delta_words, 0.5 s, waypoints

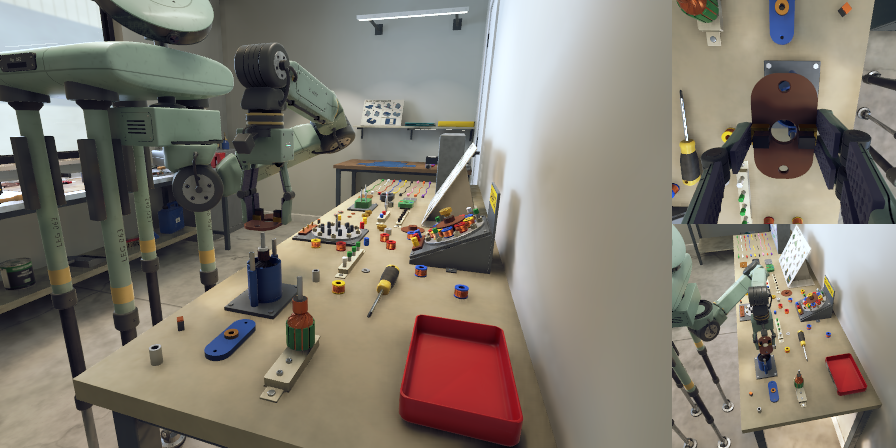R -120 156 646, 0 100 0, -95 0 31, 58. Base. Camera 331, 0 26 97, 100 -1 0

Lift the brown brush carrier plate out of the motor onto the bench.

R right 84 down 48 near 34 tipaway 0 close 6 B500500500
